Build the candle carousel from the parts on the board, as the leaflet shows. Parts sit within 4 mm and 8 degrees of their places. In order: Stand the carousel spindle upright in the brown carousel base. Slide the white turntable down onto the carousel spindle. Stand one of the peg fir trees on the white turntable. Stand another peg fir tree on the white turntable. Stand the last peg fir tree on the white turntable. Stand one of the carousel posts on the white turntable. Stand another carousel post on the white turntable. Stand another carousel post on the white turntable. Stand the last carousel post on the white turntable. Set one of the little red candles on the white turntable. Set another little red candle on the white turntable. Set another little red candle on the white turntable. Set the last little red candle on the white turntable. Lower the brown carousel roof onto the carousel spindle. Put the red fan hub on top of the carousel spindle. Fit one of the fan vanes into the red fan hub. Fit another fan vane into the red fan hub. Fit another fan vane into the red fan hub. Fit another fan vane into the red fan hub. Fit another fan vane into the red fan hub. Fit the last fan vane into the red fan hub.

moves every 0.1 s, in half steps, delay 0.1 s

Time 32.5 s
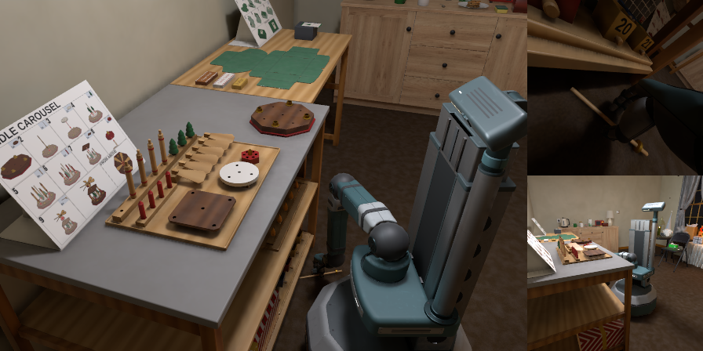C534 R563867590499600502477497597032t515523624i521570625m504570625e573727564

R500510500
R500504500500500500500
Rt500501501
hold
Rt500504500i500496500m500495500
R501504498500500500500t500505500
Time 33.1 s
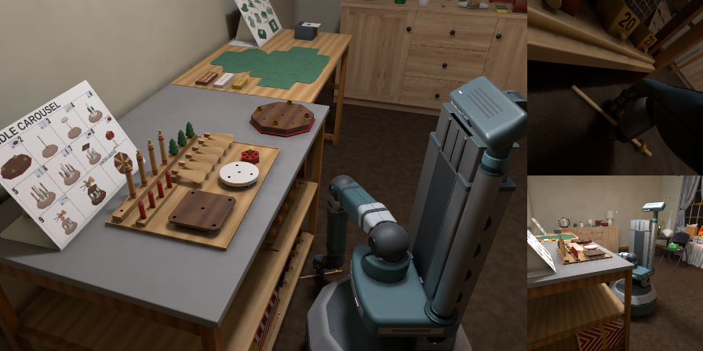C534 R563869590499600503477497597033t515523624i521570625m504570625e573729564

R500502500498500499500t500505500i500496500m500495500
R500500500498500499500t500505500i500496500m500495500
R500500500498500499500t500506500i500496500m500495500
Rt500505500i500495500m500495500
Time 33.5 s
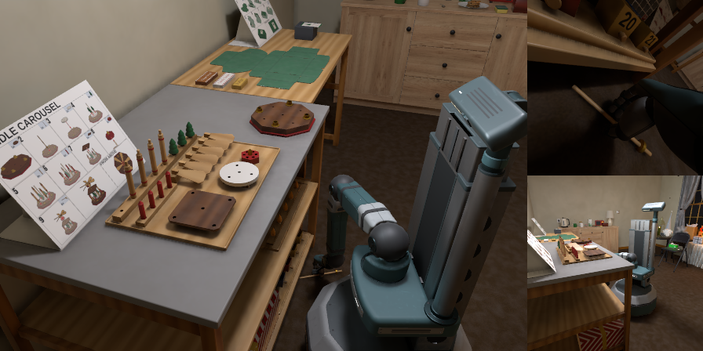C534 R563869590500600501476499597023t515526625i521565625m504564625e573729564

Rt500505500i500495500m500495500
Rt500505500i500495500m500495500
Rt500506500i500495500m500495500
Rt500506500i500495500m500495500
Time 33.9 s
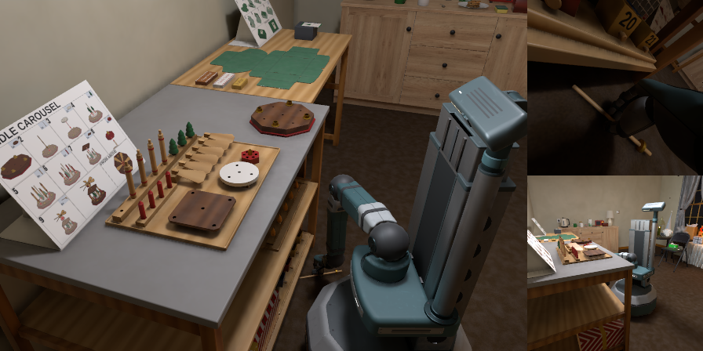C534 R563869590500600501476500597012t515532625i521559625m504558625e573728564

Rt500506500i500495500m500495500
Rt500501500i500494500m500499500
Rt501506498i500497499m500499499
Rt501512496i500495497m500497498
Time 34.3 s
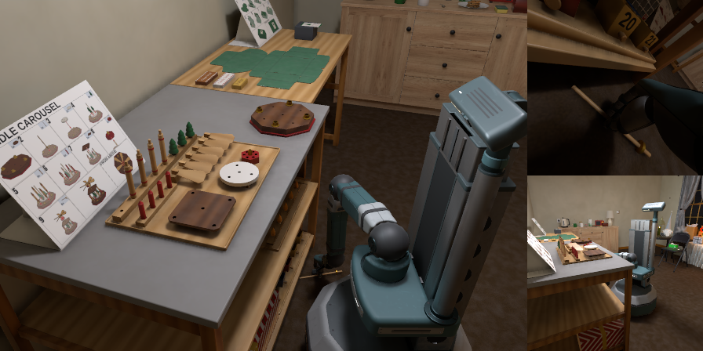C534 R563869590500600501476499597005t515535626i521555626m504554626e573728564

Rt501516494i499493496m500496497
R502498501i499492496
R503488500500502500500t501514495i499491496m500494497
R507476497m500494498
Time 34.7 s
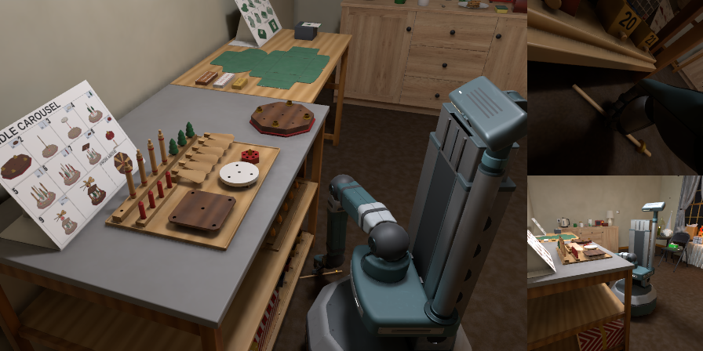C534 R563869590500600501476499597003t515537624i521556625m504555625e573728564

R509472497500502500500
R509474497
R506484499
hold
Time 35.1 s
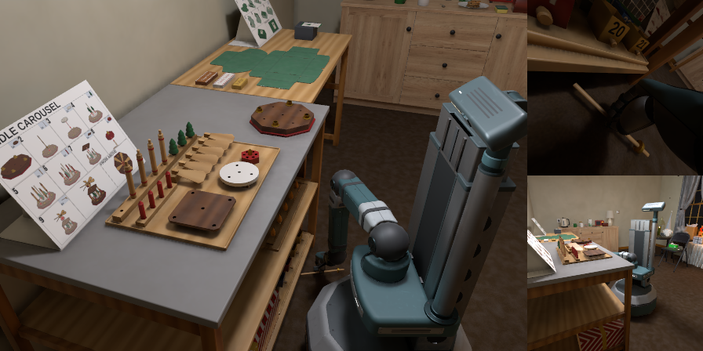C534 R564864589500600501478499597003t515537624i521555625m504554625e574723565

hold
R518492505500506500500
R538486512500510500500
R547482516500514500500
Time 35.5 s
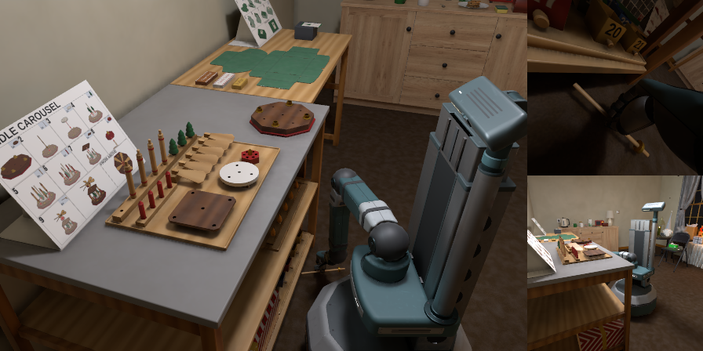C534 R566862590500600501479499598003t515537624i521555625m504554626e575722565

R551478518499516502500
R554464521500518503500
R551450521501522506500
R541430519505526511500
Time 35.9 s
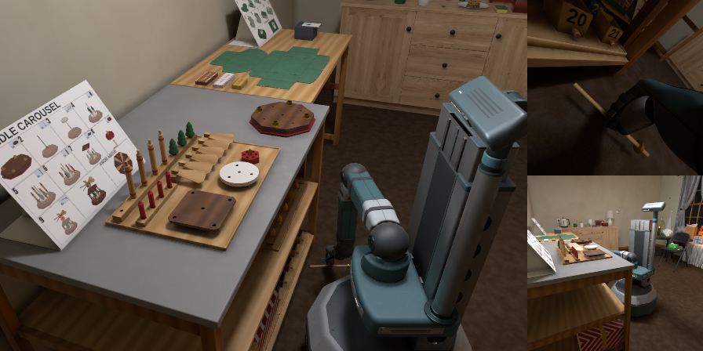C534 R577857594499600501491499600003t515537624i521555625m504554626e584716567

R530414516507528515500
R520406514506528519500
R515404513506528519500
R512402514508528520500
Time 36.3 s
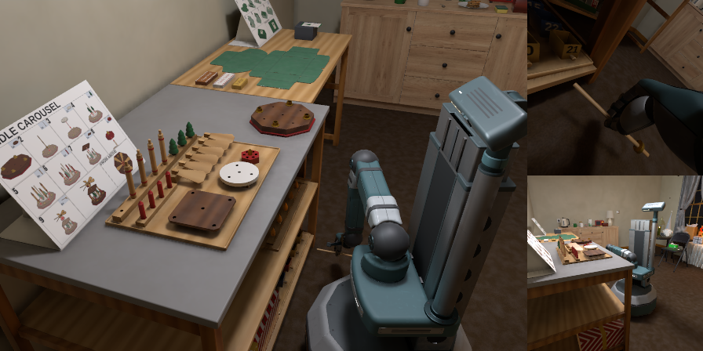C534 R583839597488599506512496599003t515537624i521555625m504554626e589700565

R512402514510528521500
R511402512510528521500
R508402513511526522500
R507402515511524522500
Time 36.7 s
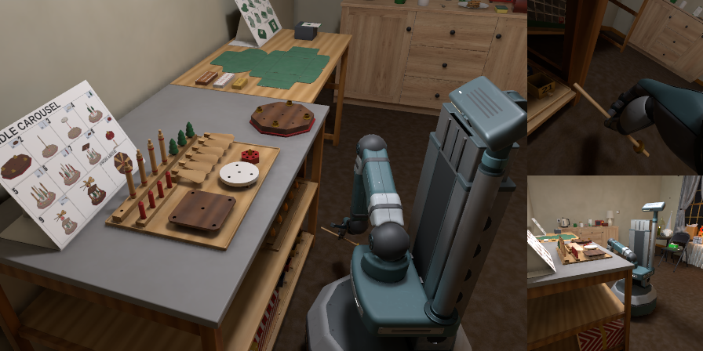C534 R585817601475595516533493594003t515537624i521555625m504554626e592682559

R507402515513524524500
R504404515516522523500
R501404516518520523500
R499406516520518524500
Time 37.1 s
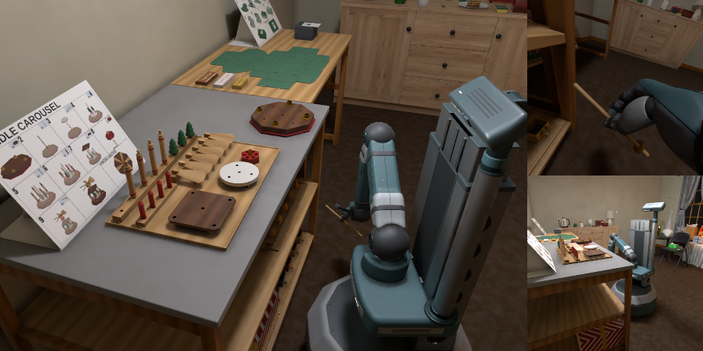C534 R586795604463587531551491585003t515537624i521555625m504554626e593666549

R497408518523516523500t500513496m501493497
R495410518523514523500
R493414517524512524500
R492416519527512524500
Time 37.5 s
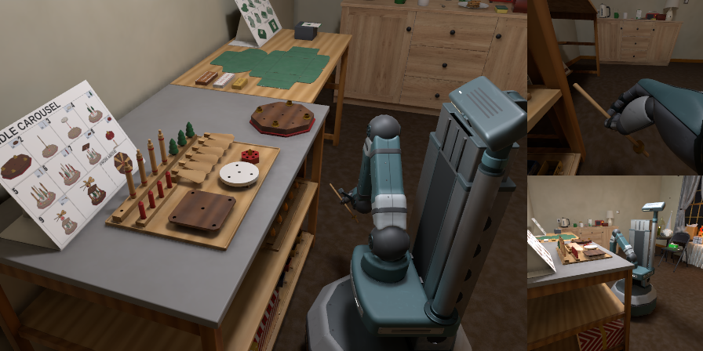C534 R585774609454573550563488577003t515537625i521555625m504554625e593656539

R492416519527510524500
R491416520524508524500
R491418520524506524500
R491418520526506525500
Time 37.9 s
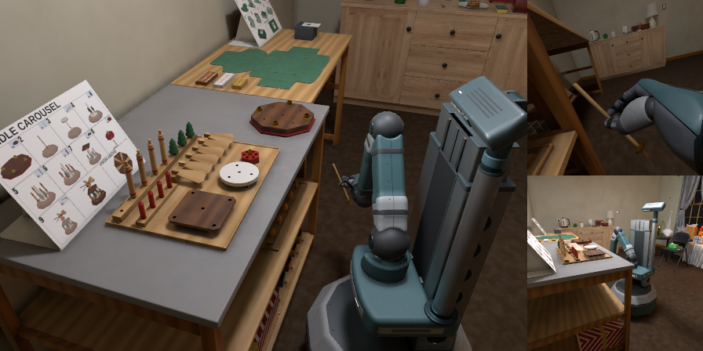C534 R583755613446553566571487569003t515537625i521555625m505554625e592650532

R492420519526504525500
R491420520526502525500
R492418521526502525500
R492420521526500525500
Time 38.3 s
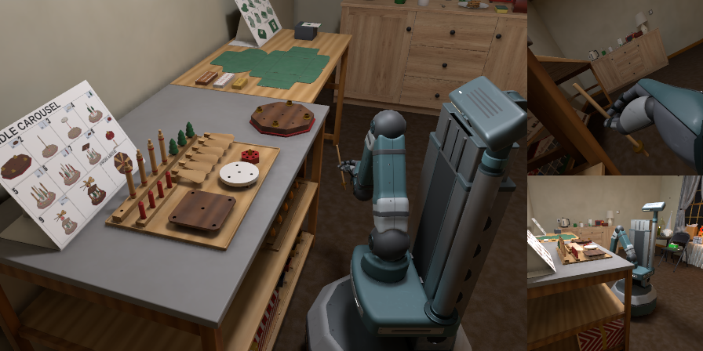C534 R581736618441528575576488564003t515537625i521555625m505554625e592646527

R492424519523500526500
R494442515518498520500
R495460511512498514500
R498480506507500507500
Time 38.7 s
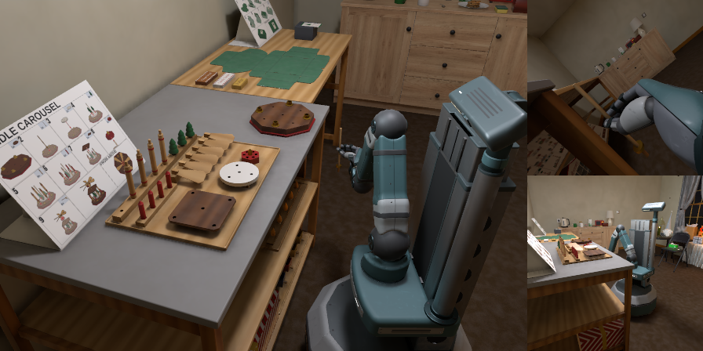C534 R579720622438505578577491563003t515537625i521555625m505554625e591644523

R500494500503500502500
R500500500
hold
hold
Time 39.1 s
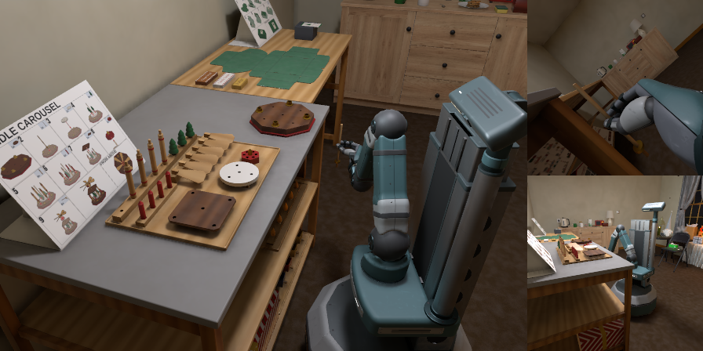C534 R579717623437500578577492563003t515537625i521555625m505554625e591644523

R500496500
R500490500e500490500
R500482500e500482503
R500476500e500474503
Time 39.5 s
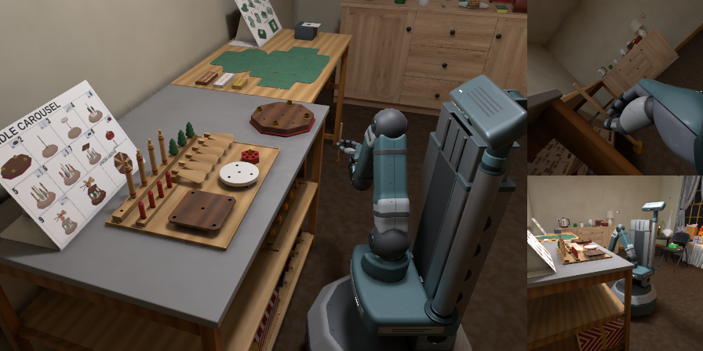C534 R579715623437500578577492563003t515537625i521555625m505554625e591643523

R500468500e499468502
R500462500e500460500
R500456500e500456497
R500450500e501454491
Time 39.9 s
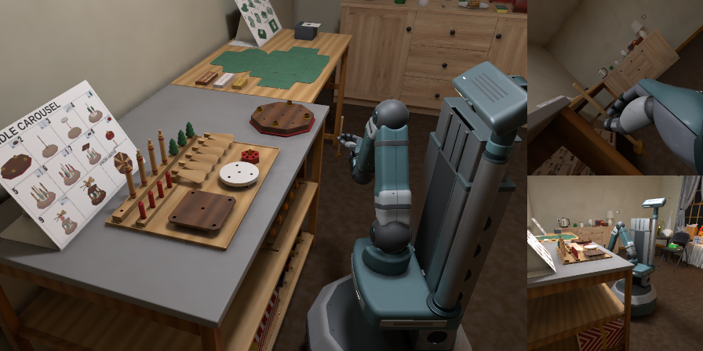C534 R579707623437500578577492563003t515537625i521555625m505554625e591636523

R500450500i500492498e500456493
R500454500e501456496
R500458500e500458500
R500460500e499460502
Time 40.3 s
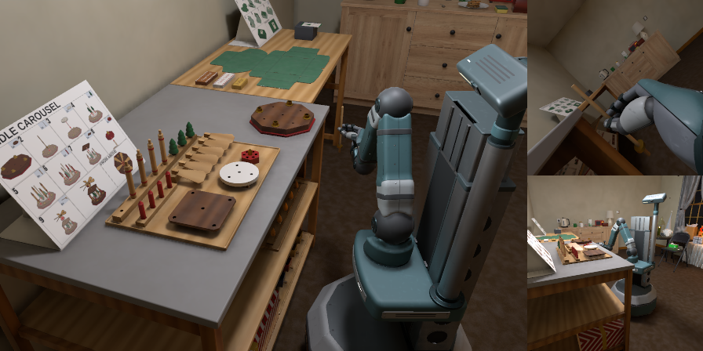C534 R579697623437500578577492563003t515536625i522555626m505554625e591626522

R500460500e500460500
R500460500e500460500
R500460500e500460500
R500460500e500460500
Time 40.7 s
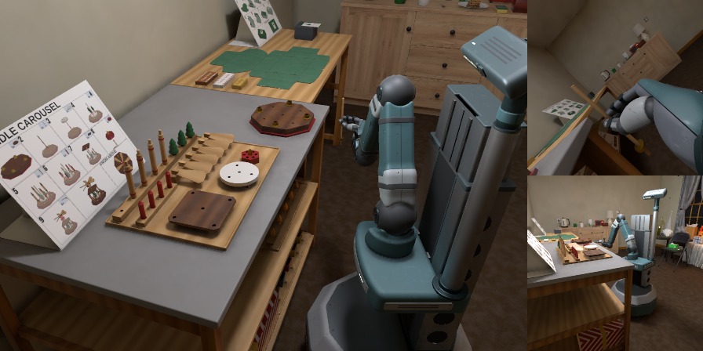C534 R579689623437500578578492563003t515536625i522555626m505554625e591618522

R500460500e499460502
R500458500e500458500
R500460500e500458500
R500462500e499460502
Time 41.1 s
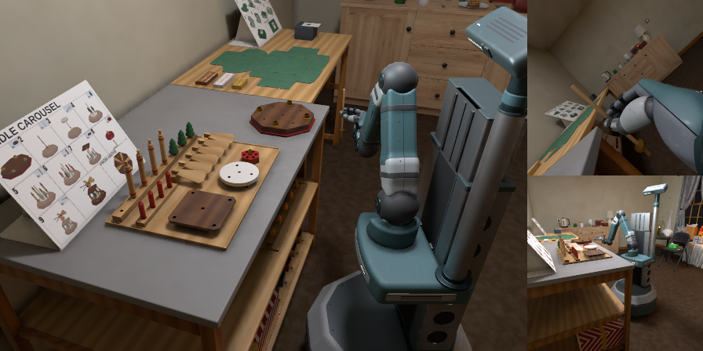C534 R579679623437500578578492563003t515536625i522555626m505554625e591609522

R500458500e500458500
R500458500t501515495e500458500
R500460500e500460500
R500462500e500462500
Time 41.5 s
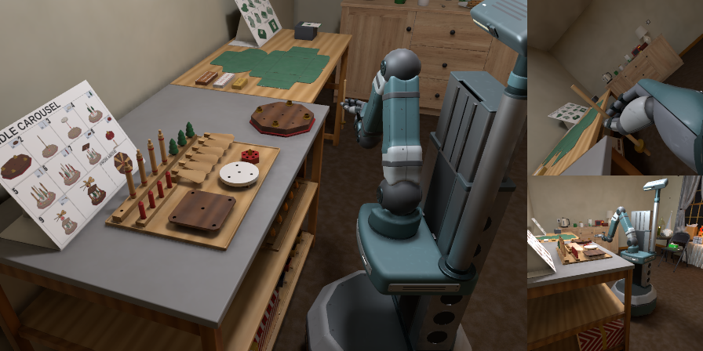C534 R579671623437500578578492563003t515536625i522555626m505554625e591600522

R500462500e500462500
R500462500e500462500
R500462500e499462502
R500460500e500460500
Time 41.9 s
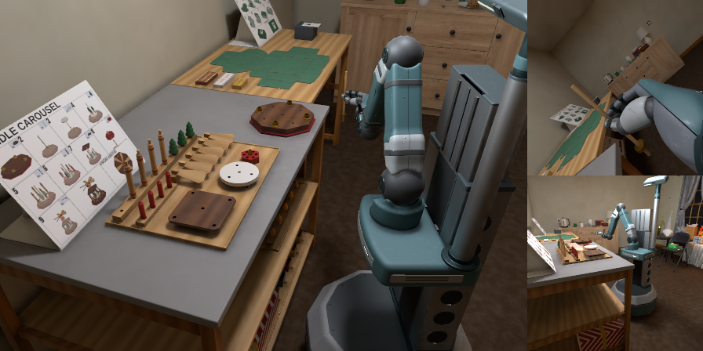C534 R579662623437500578578492563003t515537625i522555626m505554625e591591522

R500458500e501458498
R500458500e501458498
R500458500e500458500
R500462500e500460503
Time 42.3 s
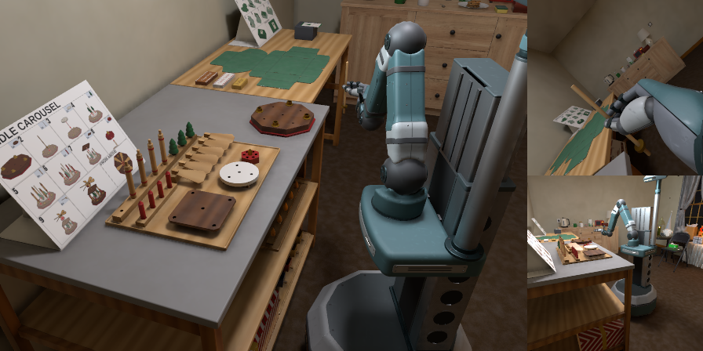C534 R579654623437500578578492563003t515537625i522555626m505554625e591582522

R500460500e500460500
R500462500e500462500
R500462500e500462500
R500462500e500462500
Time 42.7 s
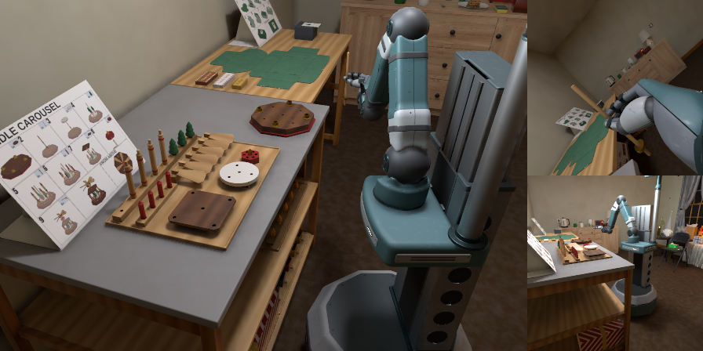C534 R579644623437500578578492563003t515537625i522555626m505554625e591574522

R500462500e500462500
R498462499t502514495e500462500
R500464500e500462503
R500470500e500464510
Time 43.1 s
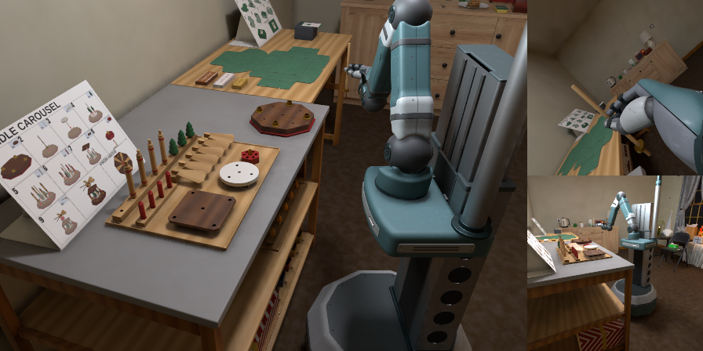C534 R579636623437500578577492563003t515537625i522555626m505554625e591565522

R500478500e499472512
R500488500e499484504
R500494500e500494500
hold
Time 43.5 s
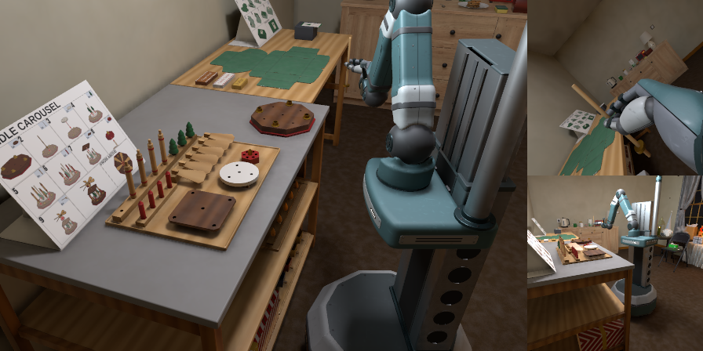C534 R579632623437500578578492563003t516537625i522555626m505554625e591560524

hold
hold
R477500494500496500500
R453502487500490500500
R429502482502486501500
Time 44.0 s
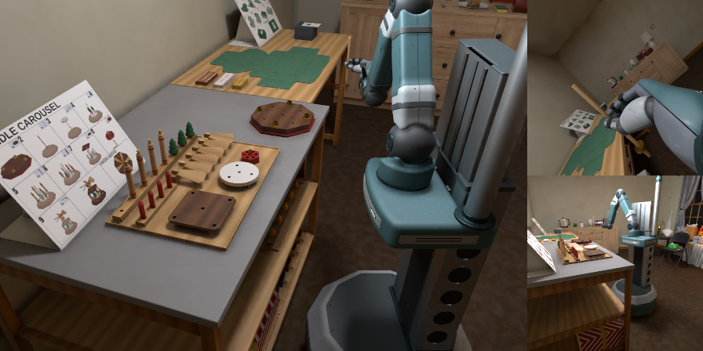C534 R577632623436500577577492564003t516537625i522555626m505554625e591559523

R416502481502482501500i499491496
R407504479502480501500
R406504478502480501500
R406504478500480503500
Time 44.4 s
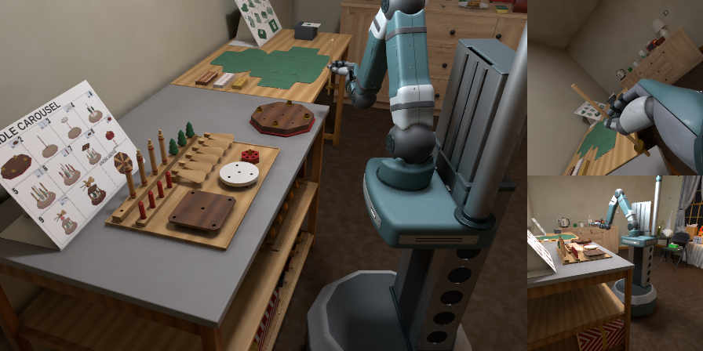C534 R560633618427499568568492573003t516536625i522554625m505554625e585560523

R406502478499480502500
R404504477500480500500
R407506476502480501500
R413512478502482501500
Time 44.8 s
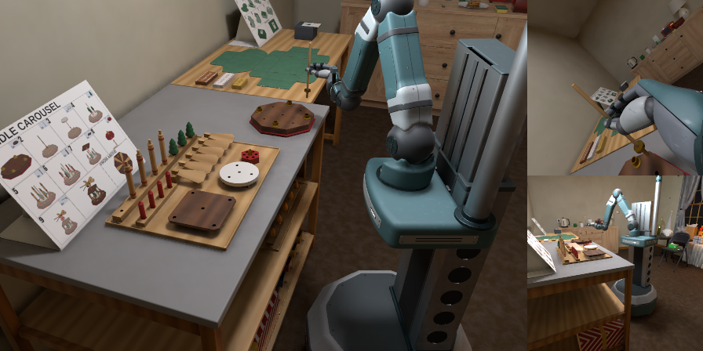C534 R540634613418498557557492582003t516536625i522554625m505554625e579561524

R420520481500484500500
R438534484500488500500
R456542489500492503500
R475542494499494502500
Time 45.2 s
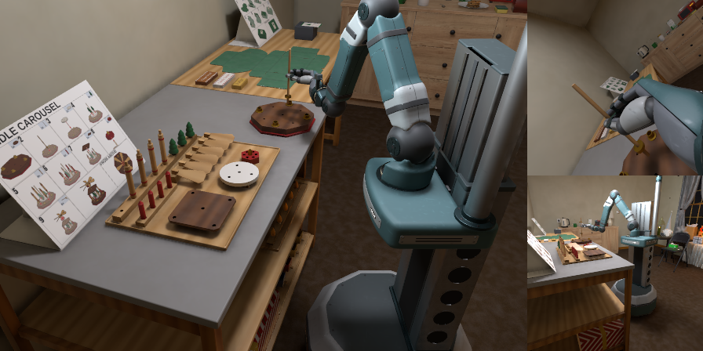C534 R523638609412497547547492588003t515536625i522554625m505554625e571564527

R488536496
R495520497
R498506499
hold
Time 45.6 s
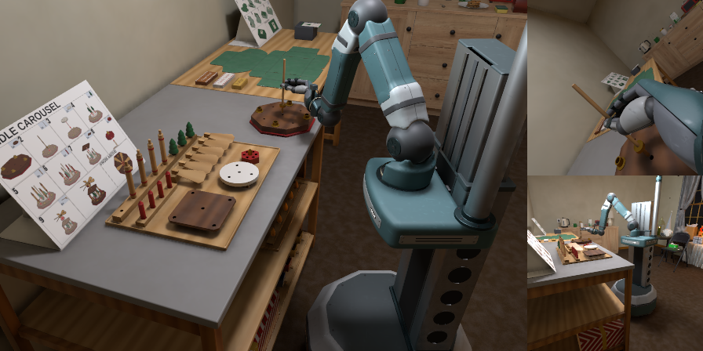C534 R520646608411497545545493589003t515536625i522554625m505554625e567570532

hold
R500502500
R502504501500500497500
R500504503498500496500
hold
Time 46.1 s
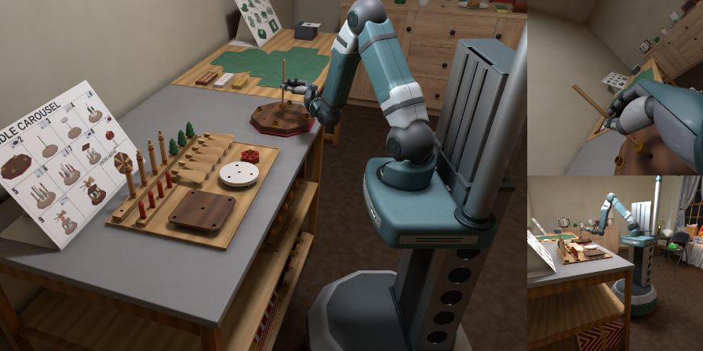C534 R520646608410497544545493589003t515536625i522554625m505554625e567570532

R500502500
hold
hold
hold
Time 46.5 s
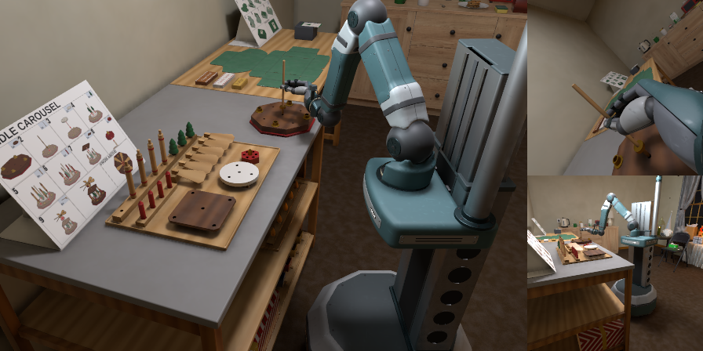C534 R520647608411499545545493589003t515536625i522554625m505554625e567570532

hold
R501500498
R501504498
R500506500
R500506500
R500502500
hold
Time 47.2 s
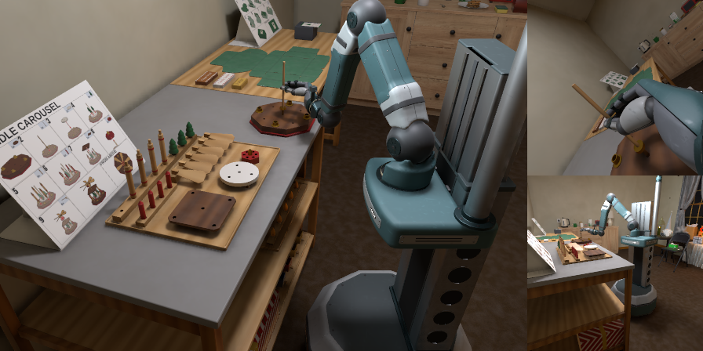C534 R520648608411499545545493589003t515536625i522554625m505554625e567570533

hold
R500502500
R500506500
R500510500
R500512500498500499500
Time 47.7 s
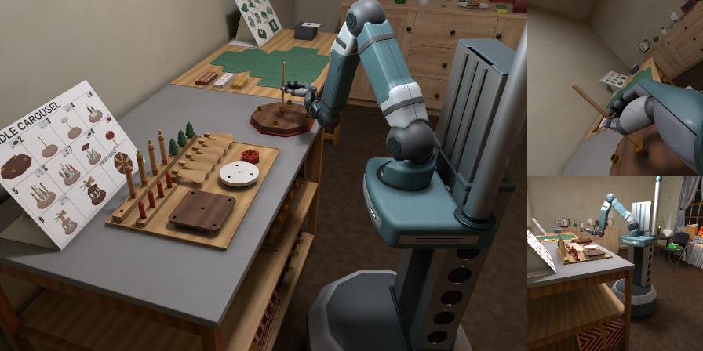C534 R520649608411499545545493589003t516536625i522554625m505554625e567571533

R500512500
R500512500
R499512502
R499510502
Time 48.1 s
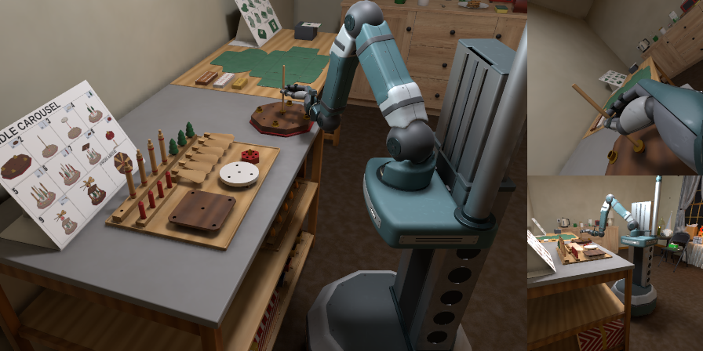C534 R520651608411500545545493589003t516536625i522554625m505554625e566572535

R500506500
hold
hold
Rt501514496i499492497m500493496
Rt500509497i499499499m500496497
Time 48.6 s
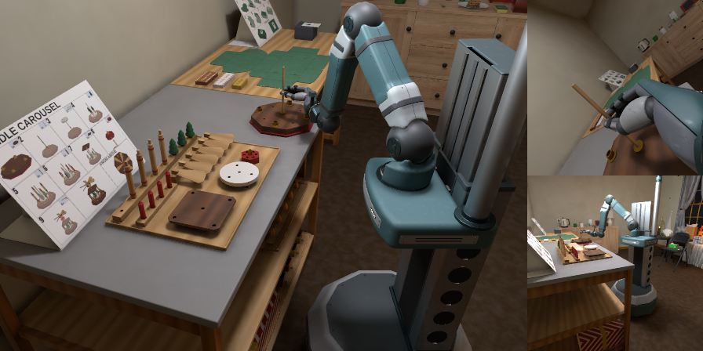C534 R520653608411500545545493589003t516536625i522554625m505554625e566574536

Rt498489502i501524502m499513502
Rt502455498i501554495m499545500
Rt501436488i500563486m500563491
Rt500443482i499549481m501558482
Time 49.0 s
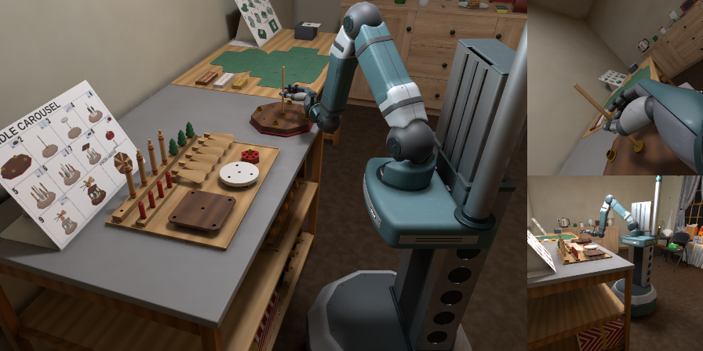C534 R520653608411500545545493589037t515523627i522579627m504570627e566574536

Rt498467483m501533485
Rt499485489i500511492
Rm500506495
Rm500504497
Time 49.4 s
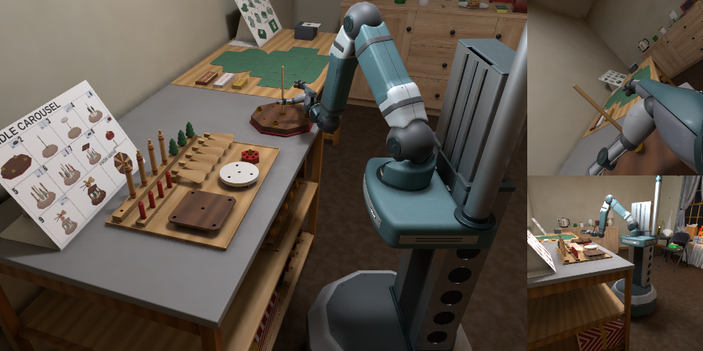C534 R520653608411500545545493589096t514466609i521628608m504627611e566574536

R505498496499500494500t500507507i500489509m500489509
R517490490496502488500t500512510m500489510
R530480482494504481500t500512509i500489509m500489508
R538474477490504476500t500508505i500496504
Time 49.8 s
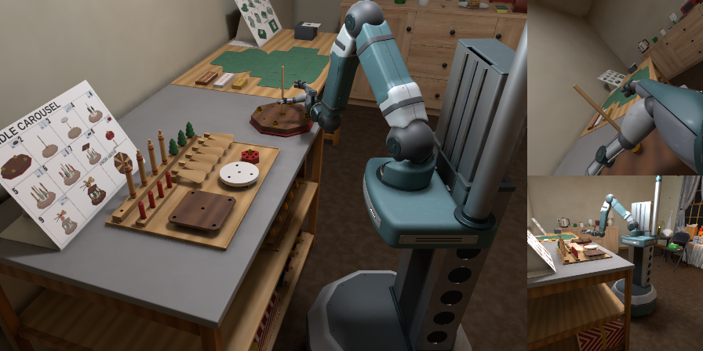C534 R521652607411504545545492589096t515470613i521621614m504621617e567571534

R526476469488502472500t500501501i500500499
R507480459489496470500t500498498i500498501m500497501
R482484449490488469500m500499500
R463486440489482470500t500501500
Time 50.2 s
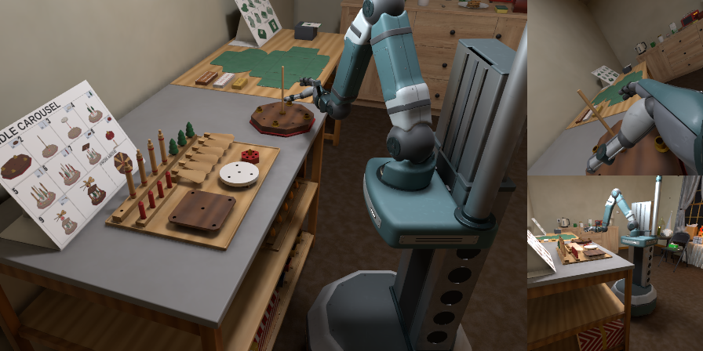C534 R527648600414525545544490589096t515476617i521617617m504616619e575560520

R451488437489480470500
R449490437491478472500t500505502i500497501m500498501
R449492437491476472500t500501501i499500500m500501500
R449492437493474471500i500501499
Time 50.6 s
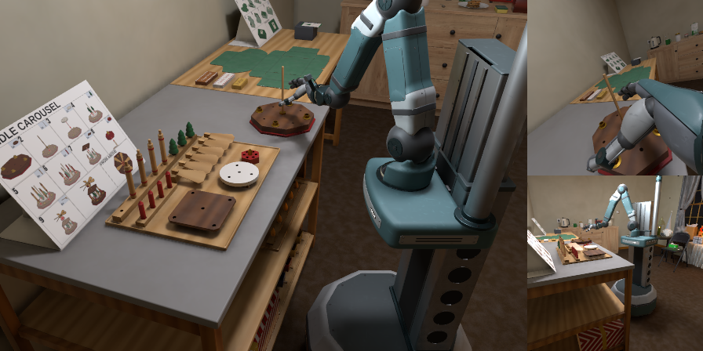C534 R518646587417547530528489595096t515477617i521615618m504615619e579553504

R450492436495474472500i500502499
R449496433494474474500
R450498429493472475500
R452502425494472477500
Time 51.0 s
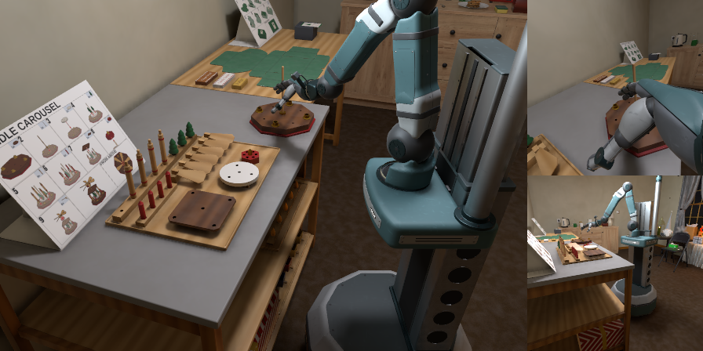C534 R508646572425565512507490599096t515478618i521616618m504617619e583550494

R452504422496470478500
R450506419498468479500
R451510412499468480500
R453514406498466482500
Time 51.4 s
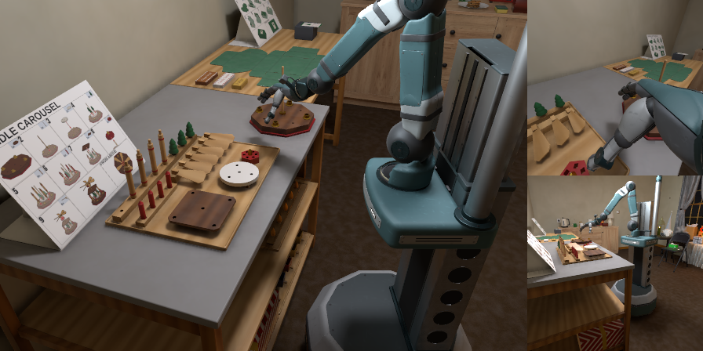C534 R499647555436577495484493598096t515478618i521616618m504617619e586549488

R454518402499466484500
R453522399500466486500
R456526396501466488500
R459530394500466490500
